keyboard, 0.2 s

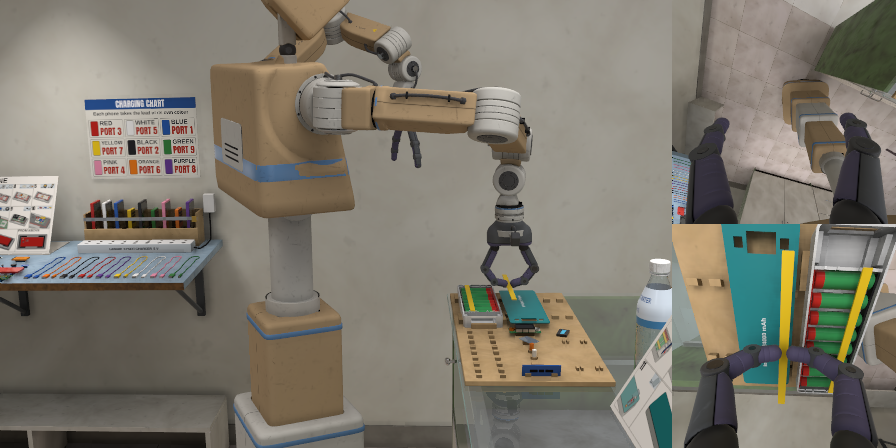R 352 523 1697, 1 100 0, -100 1 8, 4, tips 0 -11 130, 0 10 131. L 175 313 2188, 0 100 0, 35 0 -94, 126, tips 0 75 146, 0 -74 147. Base. Camera 580, -1 22 98, 100 3 0

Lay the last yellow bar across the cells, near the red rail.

R> a29 f8 w6 x4
